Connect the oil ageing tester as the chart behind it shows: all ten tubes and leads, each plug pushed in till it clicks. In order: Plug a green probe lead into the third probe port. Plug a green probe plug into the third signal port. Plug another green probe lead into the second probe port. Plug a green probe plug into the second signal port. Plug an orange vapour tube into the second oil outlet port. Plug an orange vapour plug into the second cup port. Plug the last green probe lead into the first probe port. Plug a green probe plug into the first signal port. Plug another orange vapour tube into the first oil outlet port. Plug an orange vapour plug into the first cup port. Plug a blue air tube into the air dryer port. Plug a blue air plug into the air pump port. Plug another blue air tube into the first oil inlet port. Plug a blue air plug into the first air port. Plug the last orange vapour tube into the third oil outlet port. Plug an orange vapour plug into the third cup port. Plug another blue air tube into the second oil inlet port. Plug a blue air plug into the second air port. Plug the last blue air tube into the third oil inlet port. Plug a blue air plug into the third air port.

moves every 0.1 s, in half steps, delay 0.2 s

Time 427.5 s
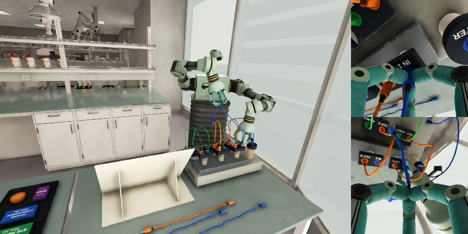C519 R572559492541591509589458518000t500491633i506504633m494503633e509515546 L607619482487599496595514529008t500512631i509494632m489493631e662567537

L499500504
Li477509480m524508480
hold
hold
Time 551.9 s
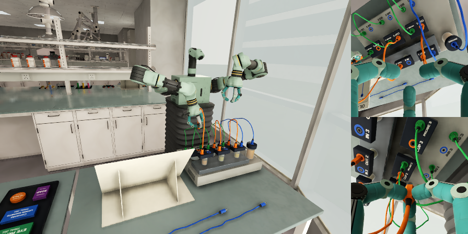C519 R542599491527596497487507599008t500488631i510506631m490506631e459521489 L591558505492600496591509540030t500523633i520489633m480488632e647513554

R499538484495540524500t500515489i480488482m521488481
R499552484495534519500
R499570484496526515500
R504584488498516509500
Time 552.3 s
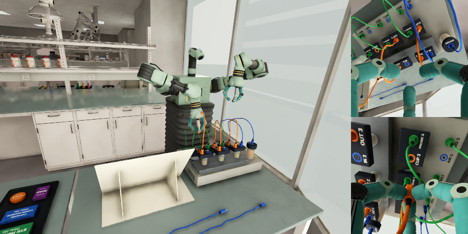C519 R542606488513599490508508599008t500488631i510506631m490506632e470519487 L592558506492600496591509540030t500523633i520489633m480488632e647513554

R509588492
R511572499
R510550503
R508526506
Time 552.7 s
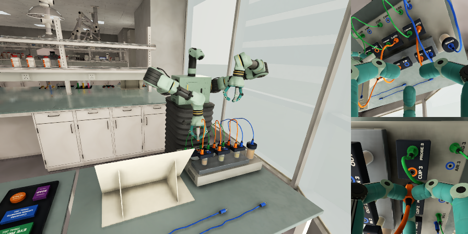C519 R543618486508599489515509598008t500488631i510506632m490506632e477527483 L592558506492600496591508540030t500523633i520489633m480488632e647513554

hold
hold
hold
hold
